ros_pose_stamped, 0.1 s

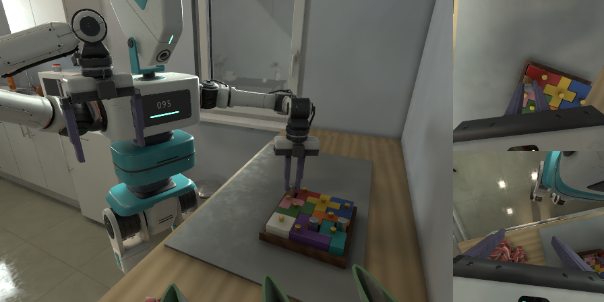R 285 -215 304, 0 0 -100, 0 100 0, 128. L 459 268 90, 0 -1 -100, 68 73 0, 24. Base. Camera 908 -395 537, -70 60 -38, 65 76 -1
right_pose: {position: {x: 0.2850, y: -0.2151, z: 0.3039}, orientation: {x: 0.000, y: -1.000, z: -0.001, w: 0.000}}
right_gripper: {position: 0.1280}
left_pose: {position: {x: 0.4587, y: 0.2681, z: 0.0898}, orientation: {x: 0.366, y: 0.931, z: -0.002, w: 0.001}}
left_gripper: {position: 0.0237}
base: {forward: 0.0000, left: 0.0000, turn_left: 0.000}

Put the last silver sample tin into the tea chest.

left_pose: {position: {x: 0.4586, y: 0.2681, z: 0.0841}, orientation: {x: 0.366, y: 0.931, z: -0.002, w: 0.000}}
left_gripper: {position: 0.0000}
